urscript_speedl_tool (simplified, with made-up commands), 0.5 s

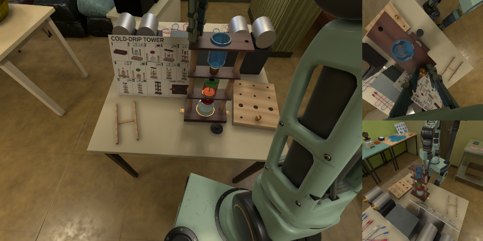R 44 272 470, 0 100 1, -55 1 -84, 28. Base. Camera 695, 0 86 51, 100 0 0

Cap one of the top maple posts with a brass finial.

speedl(in_tool([0.000, 0.000, -0.021, 0.00, 0.00, 0.00]), a=5)
rq_move(196)
set_base([0.000, 0.000, 0.000])
